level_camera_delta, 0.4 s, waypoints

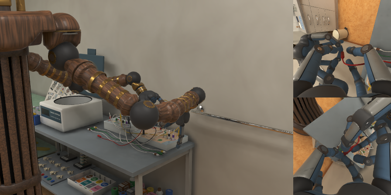R 87 552 1586, -51 71 48, 69 1 73, 0, tips 0 -7 163, 127 0 171, 0 8 164, -127 0 171. L 66 521 1606, 51 71 -49, -85 50 -17, 45, tips 0 32 179, 32 0 179, 0 -32 179, -32 0 179. Base. Camera 755, 0 24 97, 100 1 0

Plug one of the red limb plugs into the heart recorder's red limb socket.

R500500500t500514487i497500501m500479480r503500502 L502504499500499500499i500500500m500500501r500500501 B500500500
